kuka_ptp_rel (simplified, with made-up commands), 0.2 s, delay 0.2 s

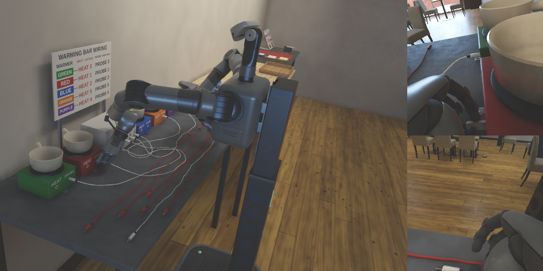R joints 80 84 -120 124 -88 82 73, 219 -332 48, 2 -51 -86, -97 18 -13, 9, tips 17 28 107, 25 64 109, 6 44 75, -13 41 66. L joints 87 45 -110 82 -108 82 -4, 575 225 30, 40 5 -92, 29 -95 8, 0, tips 12 -37 106, 25 -54 110, 6 -45 64, -14 -43 57. Torso joints 699. Base. Camera -207 1378 827, 25 -88 -41, -93 -33 13

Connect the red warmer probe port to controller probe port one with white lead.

R: PTP_REL {A1 -0.01, A2 -0.07, A3 0.02, A4 -0.13, A5 0.07, A6 0.01, A7 -0.08}
R: GRIP(8.9)
L: PTP_REL {A1 -0.05, A2 -0.10, A3 0.02, A4 -0.20, A5 0.02, A6 -0.02, A7 -0.12}
